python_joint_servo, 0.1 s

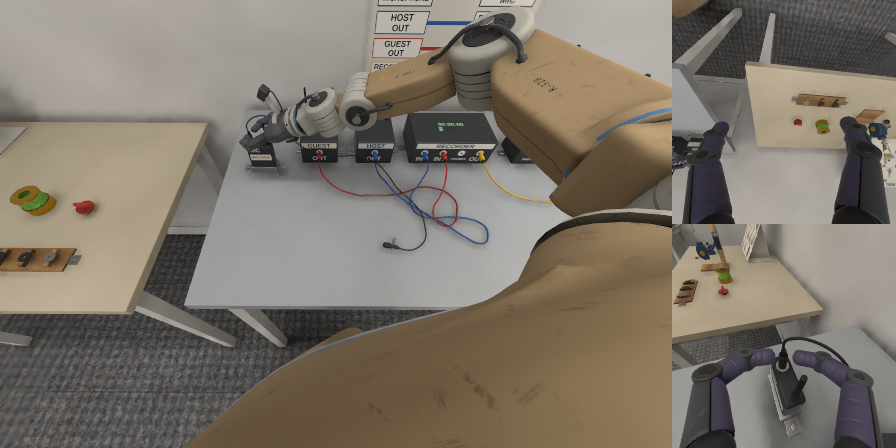R joints 88 27 -119 75 2 -7 -172, 639 -105 113, 69 57 -46, 64 -77 2, 18, tips 0 -17 130, 0 17 130. L joints 96 80 -73 116 -80 2 17, 410 421 199, 47 -17 -87, 35 94 0, 126, tips 0 75 146, 0 -74 147. Torso joints 518. Base. Head -29 57. Camera 81 -33 524, 47 -27 -84, -49 -87 0
right.servo_j([1.532, 0.476, -2.079, 1.308, 0.043, -0.121, -3.004])
right.gripper.move(0.018)
right.move_thumb(0.000, -0.017, 0.130)
right.move_index(0.000, 0.017, 0.130)
left.servo_j([1.678, 1.403, -1.281, 2.030, -1.400, 0.034, 0.299])
left.gripper.move(0.126)
left.move_thumb(0.000, 0.075, 0.146)
left.move_index(0.000, -0.074, 0.147)
torso.move(0.518)
base.move(0.000, 0.000, 0.000)
head.move(-0.514, 0.999)

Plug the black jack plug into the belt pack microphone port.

right.servo_j([1.605, 0.519, -2.067, 1.417, -0.014, -0.161, -2.978])
right.gripper.move(0.035)
right.move_thumb(0.000, -0.028, 0.131)
right.move_index(0.000, 0.028, 0.130)
